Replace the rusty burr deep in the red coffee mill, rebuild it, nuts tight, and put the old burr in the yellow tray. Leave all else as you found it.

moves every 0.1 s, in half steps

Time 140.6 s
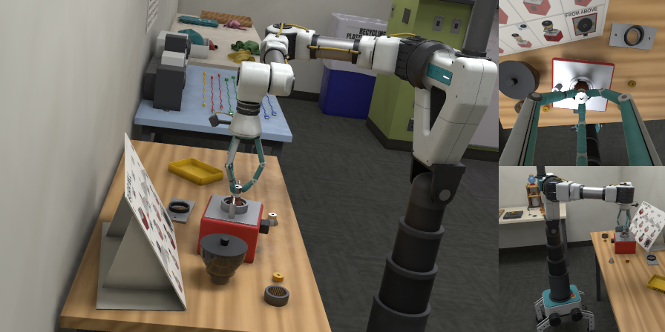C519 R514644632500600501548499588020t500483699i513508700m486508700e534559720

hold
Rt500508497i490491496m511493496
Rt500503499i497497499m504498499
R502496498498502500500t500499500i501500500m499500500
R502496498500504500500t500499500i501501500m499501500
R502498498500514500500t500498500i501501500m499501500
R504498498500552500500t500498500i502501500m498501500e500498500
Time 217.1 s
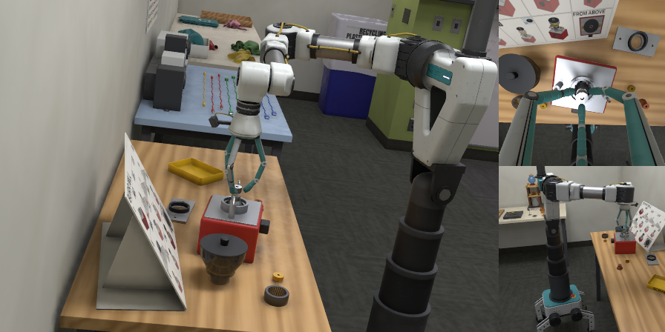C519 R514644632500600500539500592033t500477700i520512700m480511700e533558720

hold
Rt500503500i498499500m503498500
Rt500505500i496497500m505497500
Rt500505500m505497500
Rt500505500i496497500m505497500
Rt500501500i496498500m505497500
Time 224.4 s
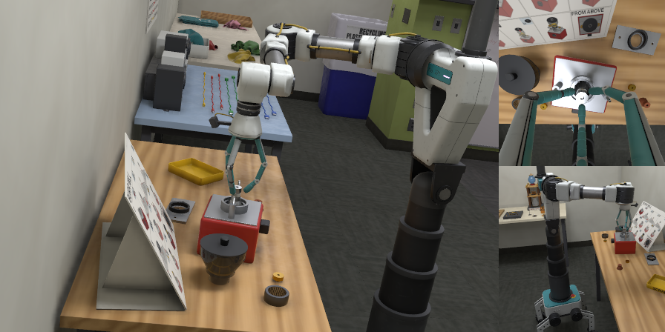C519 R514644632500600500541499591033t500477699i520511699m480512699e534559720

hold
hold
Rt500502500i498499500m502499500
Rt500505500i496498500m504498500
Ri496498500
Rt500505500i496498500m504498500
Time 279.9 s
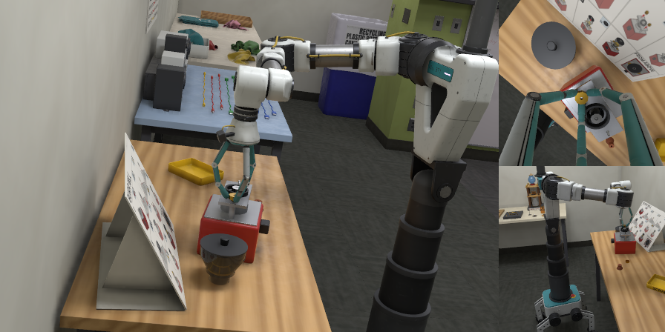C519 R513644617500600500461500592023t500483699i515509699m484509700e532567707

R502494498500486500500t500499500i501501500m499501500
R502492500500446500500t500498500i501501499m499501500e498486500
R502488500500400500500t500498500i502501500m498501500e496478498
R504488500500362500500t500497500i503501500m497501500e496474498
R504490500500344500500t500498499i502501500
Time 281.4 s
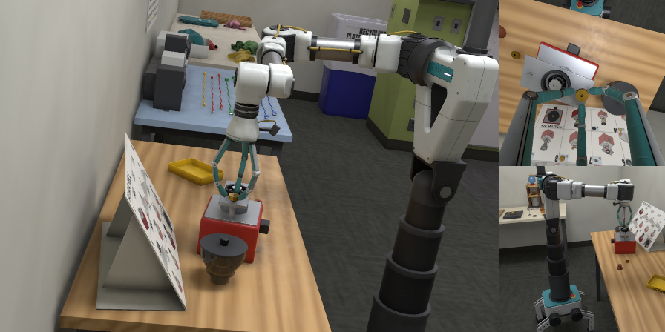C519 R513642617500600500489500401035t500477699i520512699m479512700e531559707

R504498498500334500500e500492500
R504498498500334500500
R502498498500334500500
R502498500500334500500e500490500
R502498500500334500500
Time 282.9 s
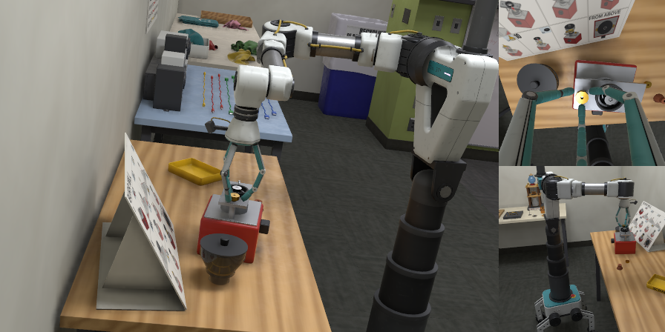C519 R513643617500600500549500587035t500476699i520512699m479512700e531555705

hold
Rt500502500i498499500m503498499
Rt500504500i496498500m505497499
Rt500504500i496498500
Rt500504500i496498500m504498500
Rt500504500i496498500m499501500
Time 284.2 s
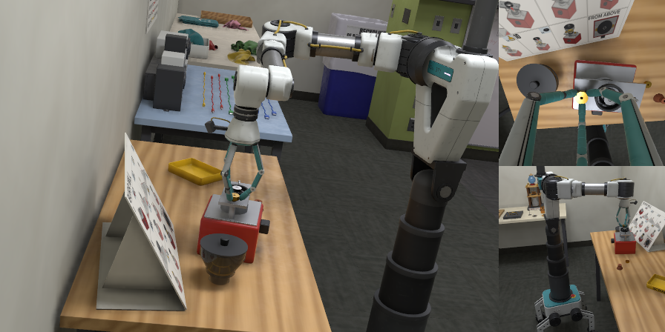C519 R513644617500600500550500586022t500483699i514509699m485509699e531555706

R502498498500598502500i487491495
R502498498500638502500m513491495e500506500
R502498498500658502500
R502498498500664500500t500510497i485492494m514489494
R502498498500666500500t500512496i482490493m516488493
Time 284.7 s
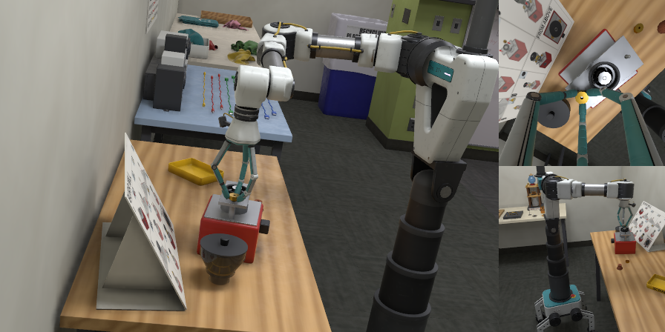C519 R513644617500600500599500512022t500483698i515508699m486510699e531557706

R502498498500666500500t500514496i480489492m517486493e500508500
R502498498500668500500t500515495i479489491m518486492
R502498498500668502500
R500498498500668500500
R500498498500668500500e502514504
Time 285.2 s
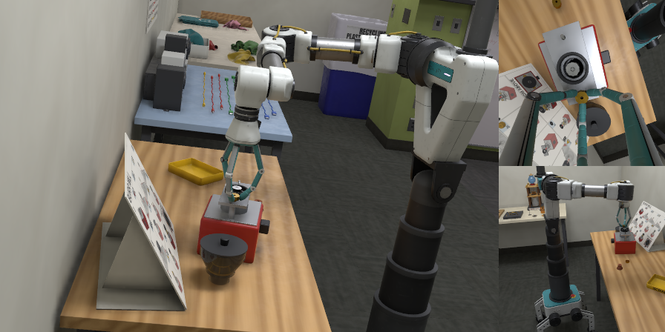C519 R513644617500600500554500416021t500483698i515509699m486510699e531559706

R500498498500668500500
R500498498502666500500
R500498498502666502500e502512502
R500498498500666502500i479489492m517485493
R502498500500668502500
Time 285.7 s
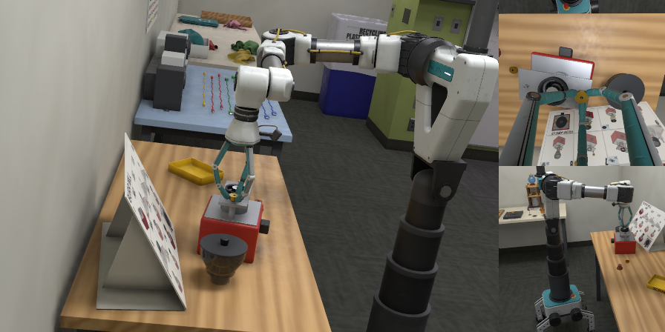C519 R513644617500600500448500415021t500483698i515508699m486509699e531562706

R502498500500668500500e502514504
R502500500500668500500
R502500500500668500500
R502500500500668502500e502516504
R502500500500668500500
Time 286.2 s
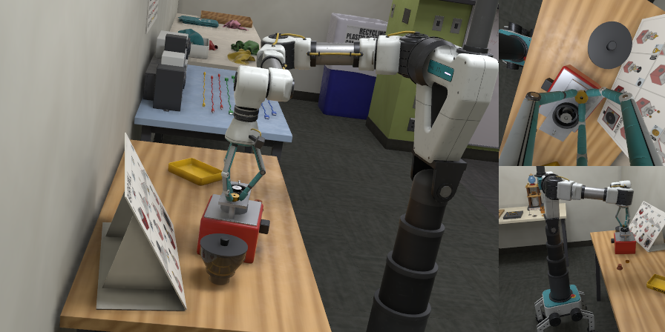C519 R513644617500600500401500511021t500483698i514508699m485509699e532565707

R502500500500666500500
R502500500500666500500e502516500
R502500500500658500500
R502500498500618500500
hold
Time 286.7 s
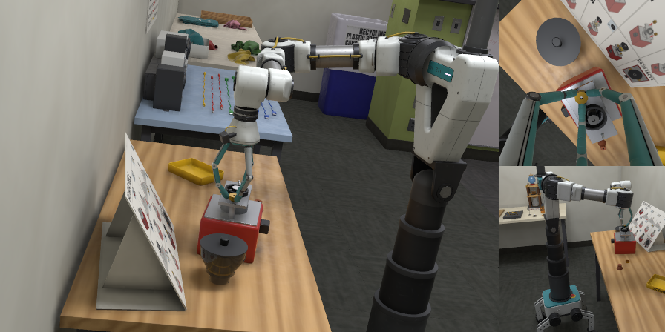C519 R513644617500600500456500590021t500483698i514508699m485509699e532568707

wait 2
Ri482489493m519486492
hold
Rt500511497i486491495m514489494
Rt500504499i495497498m505496498
R504500498502496500500t500499500i500501500m499500500
Rt500499500i501501500m499501500
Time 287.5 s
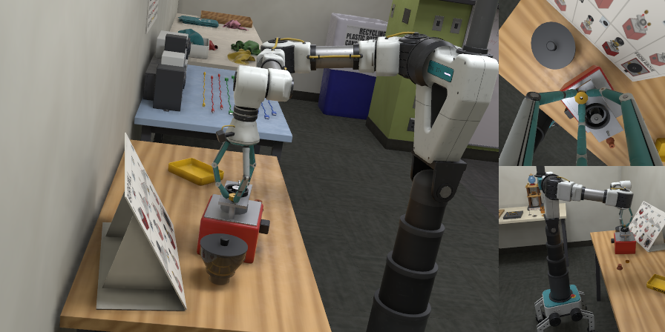C519 R513644617500600500462500592023t500482699i514509699m484509699e532568707

R504498500500486500500t500498500i501501500m499501500
R504494500500446500500t500498500i502501500m498501500
R502488500500398500500t500497500i503501500m497501500
R502486498500362500500t500499500m498501500e496474500
R502488498500344500500i502501500m498501500
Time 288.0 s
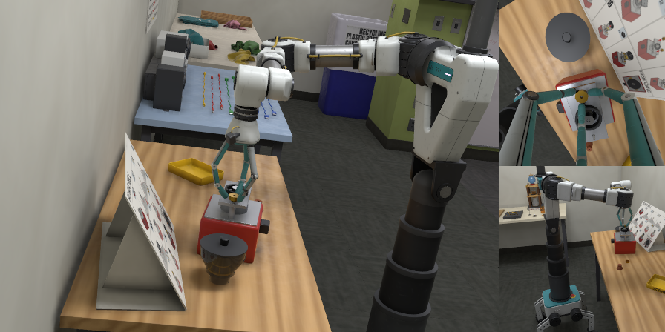C519 R513643617500600501428500569031t500478699i518511699m481511699e532567706

R502490498500338500500m499501500
R504496500500334500500t500498500i502500500
R502496498500334500500i502500500e498484502
R502498498500334500500
R502496498500334500500t500499501
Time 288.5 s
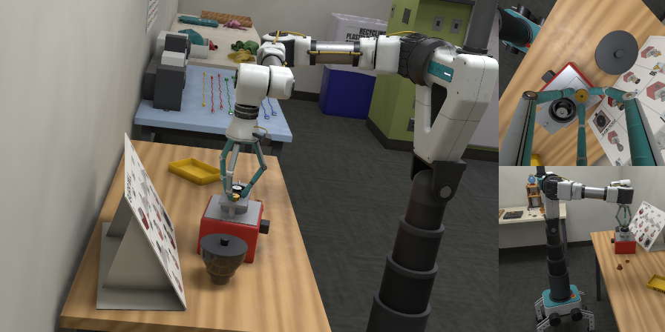C519 R513642617500600500406500467034t500477699i520512699m480512699e531563706

R504498498500334498500e498482500
R504498500500334498500
R502498500500334500500
R504498500500334500500
R502498498500334500500e500490502
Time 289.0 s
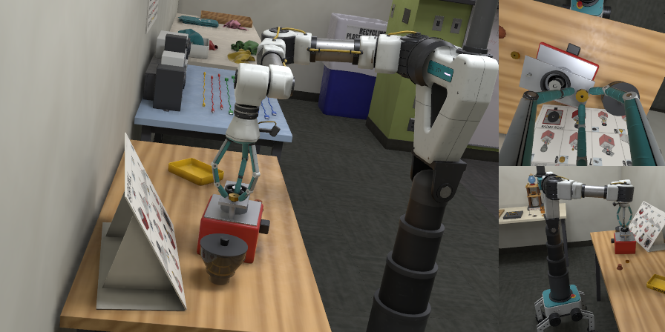C519 R513642617500600500489500401035t500476700i521512699m480512699e531560707

R502498498500334500500
R502498498500334500500
R502498498500334500500e498484498
R502498500500336500500
R502496498500336500500
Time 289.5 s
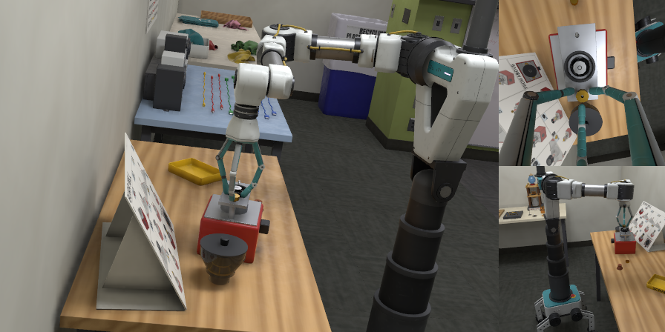C519 R513642617500600500584500446035t500476700i521512699m480512699e531558706

R504498498500334500500
R504498498500334500500e500490500
R504502500500334500500
R502506500500334500500
R502510500500342500500
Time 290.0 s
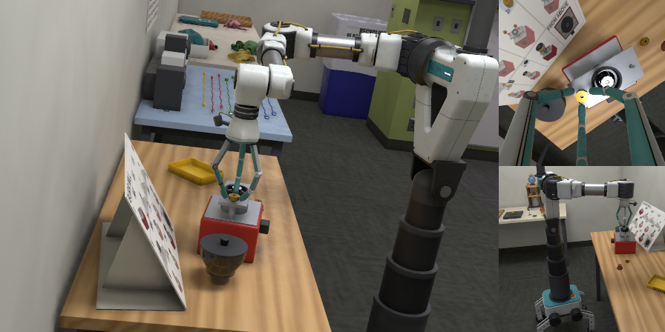C519 R513643617500600500586499552035t500476700i521512699m480512699e531556706

R502508500500384500500
R502504498500432500500
hold
hold
hold
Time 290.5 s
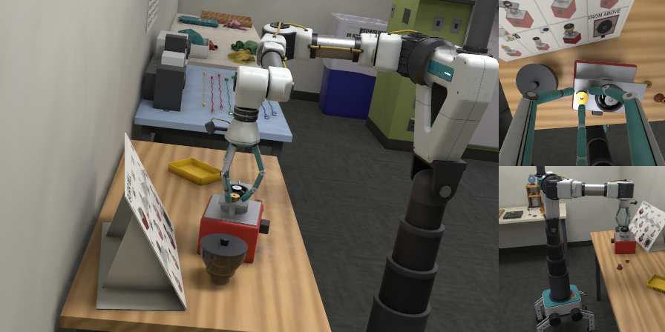C519 R513644617500600501549499587035t500476700i520512699m480512699e531557706

hold
Rt500503500i498499500m502499500
Rt500506500i496498500m504498500
hold
Rt500506500i496498500m504498500
Rt500506500i496498500m500501500
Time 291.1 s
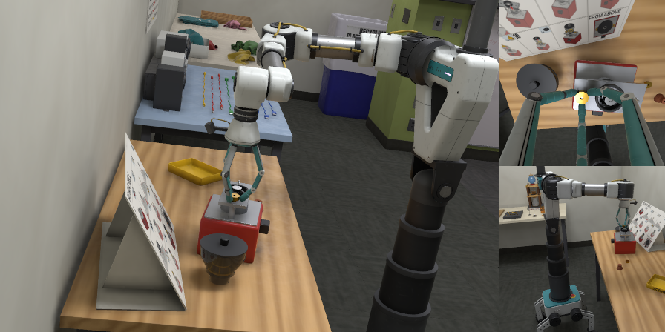C519 R513644617500600500549499587025t500483700i516510699m483510700e531557706

Rt500501499
Rt500505498i496497498m505496498
Rt500511496i489493496m513492496
R504498500500508500500e500496504
R504498500500550502500t500512496i488492495m513492495e500496504
R502498500500598502500t500513496i487492495m513491495
R502498500500638502500
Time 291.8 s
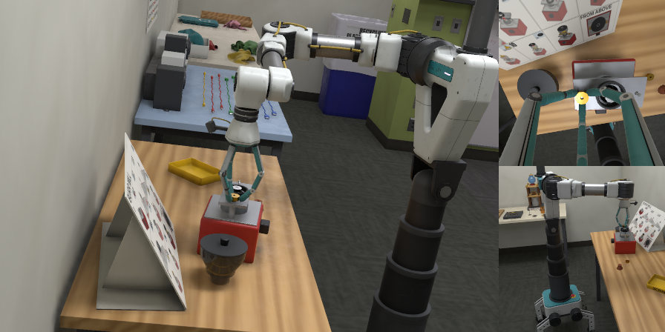C519 R513644617500600500565500576022t500484699i515508699m484510699e531556706

R502498500500656500500e500508502
R502498500500664500500
R502498500500666500500t500514495i484490494m515490494
R502498498500668500500t500516495i482489493m517488494
R504498498500668500500t500517494i480488492m519487492e502514504
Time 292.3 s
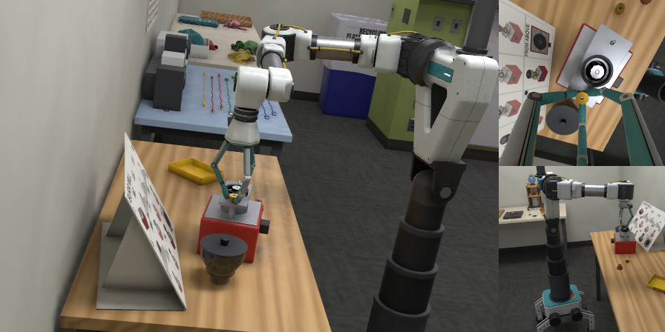C519 R513644617500600500598500478022t500484699i515509699m485510699e531559706

R504498498500668500500
R502498498500666500500
R502498498500666500500e502514502
R502498498502666500500
R502498498502668500500
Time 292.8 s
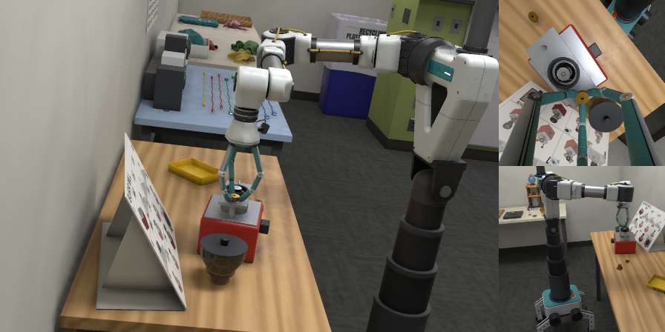C519 R513644617500600500523500403021t500484699i515508699m485510699e531561707

R502498498500668502500e500510498
R502498498500668502500
R502496498500668502500m517486493
R502498498500668500500
R502498498500668500500e502514500
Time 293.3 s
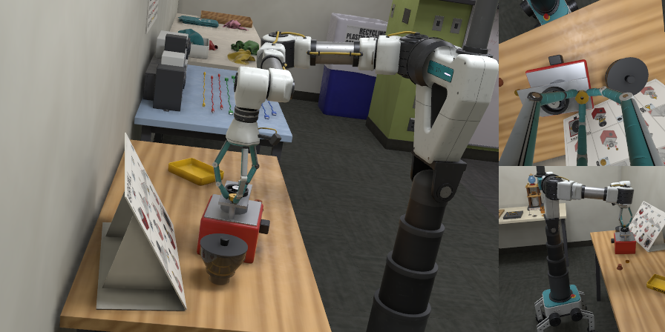C519 R513644617500600500422500438021t500484699i515508699m485509699e532564706

R502498498500666500500
R502498498500666502500
R502498498500666502500
R502498500500668502500e504522504
R500498500500668500500
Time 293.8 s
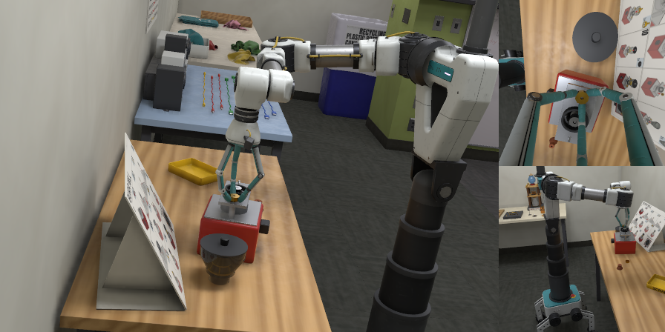C519 R513644617500600500410500543021t500484699i515508699m485509699e532568706

R500498500500660500500
R502498500500618500500e502512502
hold
hold
Ri481487492m518488493
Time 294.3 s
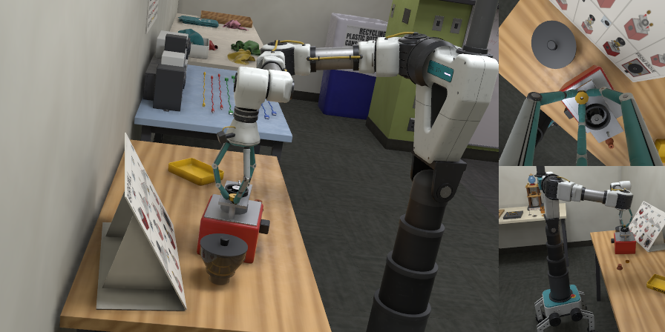C519 R513644617500600500462500592021t500484699i515508699m484509699e533570707

hold
hold
Rt500513496i485491494m514491495
R502498500500498500500t500504499i495497499m505497499
R502498500500496500500t500499500i501500500m499500500
R502496500500486500500t500499500i501501500m499500500
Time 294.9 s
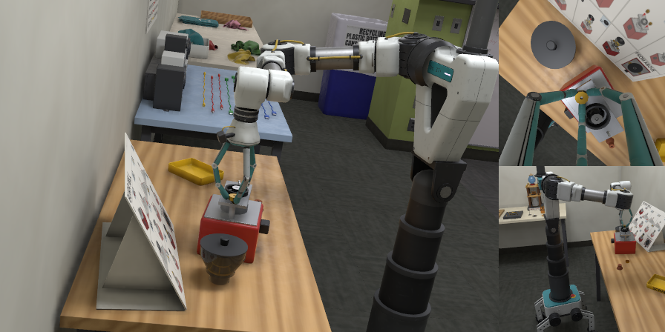C519 R513644617500600500461500592025t500481700i516508699m483510699e532570707

R502492498500446500500t500499500i501501500m498501500
R504488498500398500500t500499500i502501500m498501500
R504486498500362500500t500497500i503502500m497502500e496478500
R504490498500344500500t500496500m498501500e496476500
R504494498500338500500i502501500e496476500
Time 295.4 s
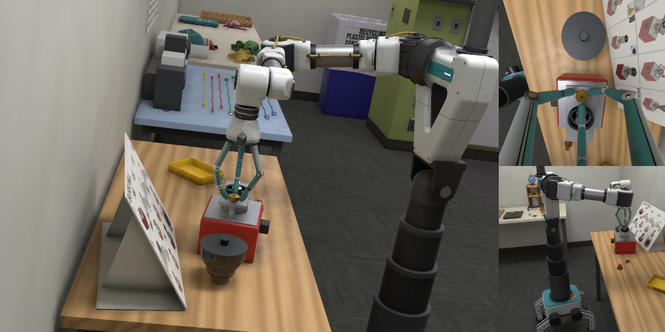C519 R513643617500600500410500543033t500477700i519511699m480511699e532567707

R502496500500334500500i501501500
R502496498500334500500i501501500
R502498500500334500500m499501500
R502498498500334500500e498482500
R504498498500334500500
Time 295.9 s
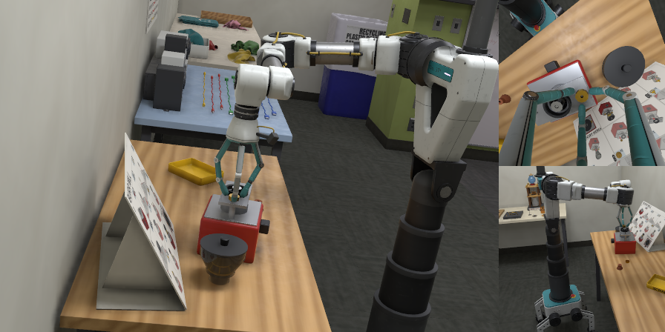C519 R513643617500600500422500438035t500476700i520512699m479512699e532564707

R502496498500334500500
R504498498500334500500
R502498498500334500500e498484498
R502498500500334500500
R502496500500334500500
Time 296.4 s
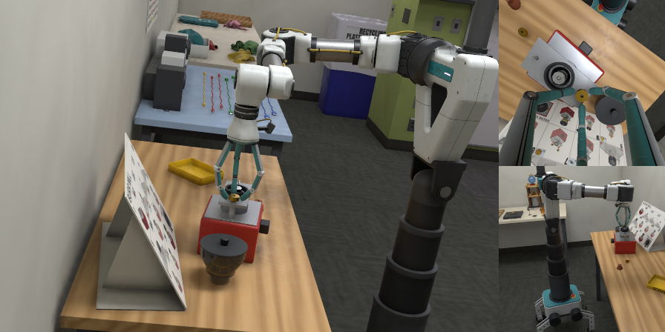C519 R513643617500600500521500402035t500476700i520512699m479512699e531561707

R504498500500334500500
R502498498500334500500e498484496
R502498498500334500500
R502496498500334502500
R504498500500334500500
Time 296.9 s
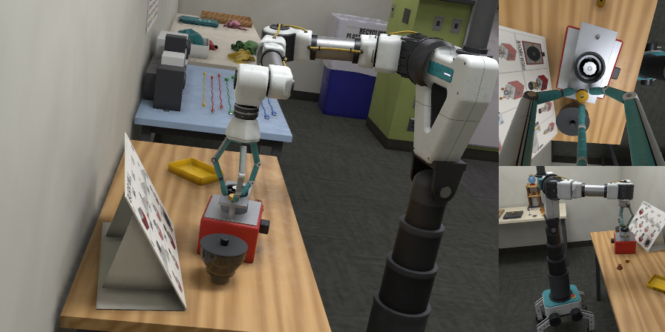C519 R513643617500600500597500476035t500476700i520512699m479512699e531558706

R504500500500334500500e500492502
R502502498500334500500
R502506498500334500500
R502508498500342500500e500496500
R502508500500384500500e500496500
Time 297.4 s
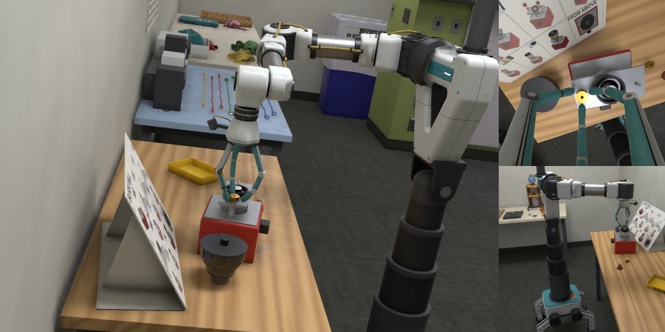C519 R513644617500600500565499576034t500476700i520512699m479512699e531557706

R502504500500432500500
Ri501500501
hold
hold
hold
Rt500503500i496498499m502499500
